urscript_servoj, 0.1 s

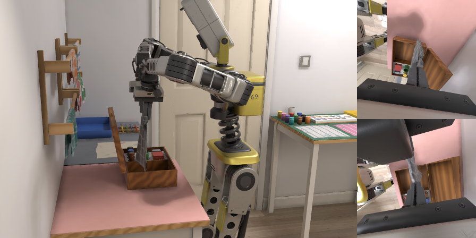R joints 115 34 -102 118 110 -72 -12, 361 -54 335, 4 20 -98, 100 2 4, 3. L joints 113 30 -100 117 107 -72 -5, 357 31 328, 5 -19 -98, 100 2 5, 2. Torso joints 486. Base. Camera 572 1535 716, -22 -94 -25, -98 22 2
servoj([2.0107, 0.5996, -1.7732, 2.0510, 1.9144, -1.2541, -0.2036]) # right
rq_move(249) # right
servoj([1.9665, 0.5216, -1.7383, 2.0365, 1.8625, -1.2569, -0.0837]) # left
rq_move(250) # left
set_torso([0.486])
set_base([0.000, 0.000, 0.0000])

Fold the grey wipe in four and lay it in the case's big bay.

servoj([2.0275, 0.6973, -1.7841, 2.1011, 1.9149, -1.2802, -0.2413]) # right
rq_move(253) # right
servoj([1.9667, 0.4215, -1.7311, 1.9777, 1.8693, -1.2437, -0.0497]) # left
rq_move(255) # left
set_torso([0.485])
